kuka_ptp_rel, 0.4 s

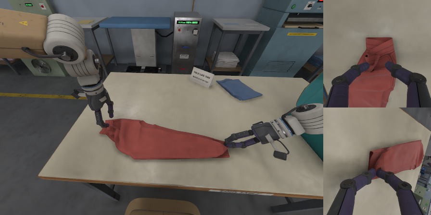R joints 105 68 -116 112 -40 29 51, 354 -237 26, 0 71 -71, 0 71 71, 0, tips 0 -8 148, 0 5 146. L joints 124 26 -120 100 -70 25 -19, 412 236 69, -2 0 -100, 100 0 -2, 30, tips 0 24 146, 0 -23 147. Torso joints 383. Base. Camera 115 4 454, 70 4 -71, 6 -100 0

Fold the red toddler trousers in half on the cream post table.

R: PTP_REL {A1 0.01, A2 0.04, A3 0.00, A4 0.06, A5 -0.01, A6 -0.02, A7 0.00}
R: GRIP(0.5)
L: PTP_REL {A1 -3.87, A2 -3.65, A3 -2.36, A4 -7.74, A5 -0.49, A6 4.71, A7 -4.77}
L: GRIP(30.1)
